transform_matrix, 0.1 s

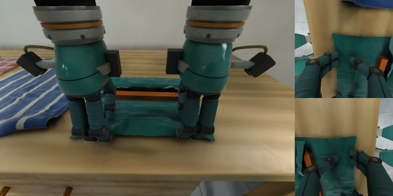R 341 -71 797, -1 0 -100, -100 5 1, 24, tips 0 -21 145, 12 19 146, -12 20 146. L 337 78 797, 0 0 -100, 100 -5 0, 23, tips 0 21 145, 12 -19 146, -12 -19 146. Base. Head 0 38. Camera 188 0 973, 79 0 -61, 0 -100 0
right matrix: -0.049 -0.999 -0.009 0.341 -0.999 0.049 0.001 -0.071 0.000 0.009 -1.000 0.797; gripper: 0.024; thumb: 0.000 -0.021 0.145; index: 0.012 0.019 0.146; middle: -0.012 0.020 0.146
left matrix: 0.051 0.999 0.002 0.337 0.999 -0.051 -0.003 0.078 -0.002 0.002 -1.000 0.797; gripper: 0.023; thumb: 0.000 0.021 0.145; index: 0.012 -0.019 0.146; middle: -0.012 -0.019 0.146
base: 0.000 0.000 0.000
head: 0.001 0.661

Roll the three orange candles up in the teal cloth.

right matrix: -0.049 -0.999 -0.011 0.341 -0.999 0.049 0.000 -0.072 0.000 0.011 -1.000 0.795; gripper: 0.016; thumb: 0.000 -0.017 0.145; index: 0.012 0.015 0.146; middle: -0.012 0.016 0.146
left matrix: 0.051 0.999 0.002 0.338 0.999 -0.051 -0.004 0.078 -0.004 0.002 -1.000 0.795; gripper: 0.015; thumb: 0.000 0.016 0.145; index: 0.012 -0.015 0.146; middle: -0.012 -0.016 0.146
